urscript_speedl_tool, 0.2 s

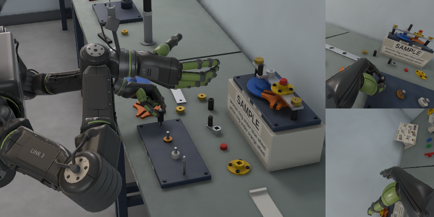R 66 545 1072, 75 -4 66, 65 21 -73, 96, tips 15 -12 123, 21 106 124, 4 106 125, -13 107 122, -28 104 102. L -20 958 1461, 56 62 -55, -70 1 -71, 7, tips 16 -31 124, 16 -60 125, 7 -45 62, -10 -43 56, -22 -42 51. Base. Camera 1027, -1 54 84, 100 1 0

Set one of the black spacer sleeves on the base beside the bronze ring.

speedl(in_tool([0.000, 0.000, 0.000, 0.00, 0.00, 0.00]), a=5) # right
rq_move(0) # right
set_thumb([0.000, 0.000, 0.000]) # right
set_index([0.000, 0.000, 0.000]) # right
set_middle([0.000, 0.000, 0.000]) # right
set_ring([0.000, 0.000, 0.000]) # right
set_little([0.000, 0.000, 0.000]) # right
speedl(in_tool([-0.020, 0.002, 0.013, 0.00, 0.00, 0.00]), a=5) # left
rq_move(255) # left
set_thumb([0.000, 0.000, 0.000]) # left
set_index([0.000, 0.000, 0.000]) # left
set_middle([0.000, 0.000, 0.000]) # left
set_ring([0.000, 0.000, 0.000]) # left
set_little([0.000, 0.000, 0.000]) # left
set_base([0.000, 0.000, 0.00])
